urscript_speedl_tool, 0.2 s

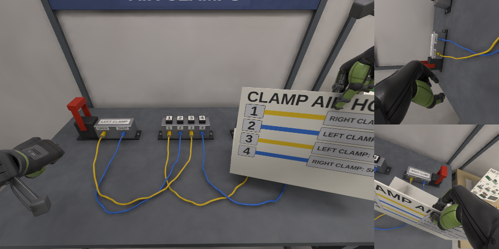R 365 199 349, -17 97 -16, 32 21 92, 0, tips 15 34 124, 23 47 125, 6 48 123, -10 43 56, -22 42 51. L -397 370 289, -60 76 24, -36 0 -93, 15, tips 15 -25 124, 15 -68 125, 7 -43 74, -10 -40 66, -21 -39 59. Base. Head 0 37. Camera 532, 0 61 80, 100 0 0

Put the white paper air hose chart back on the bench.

speedl(in_tool([0.108, 0.018, 0.008, 0.10, -0.16, -0.67]), a=5) # right
rq_move(255) # right
set_thumb([0.000, 0.000, 0.000]) # right
set_index([0.000, 0.000, 0.000]) # right
set_middle([0.000, 0.000, 0.000]) # right
set_ring([0.000, 0.000, 0.000]) # right
set_little([0.000, 0.000, 0.000]) # right
speedl(in_tool([0.000, 0.000, 0.000, 0.00, 0.00, 0.00]), a=5) # left
rq_move(213) # left
set_thumb([0.000, 0.000, 0.000]) # left
set_index([0.000, 0.000, 0.000]) # left
set_middle([0.000, 0.000, 0.000]) # left
set_ring([0.000, 0.000, 0.000]) # left
set_little([0.000, 0.000, 0.000]) # left
set_base([0.000, 0.000, 0.00])
set_head([0.00, 0.00])
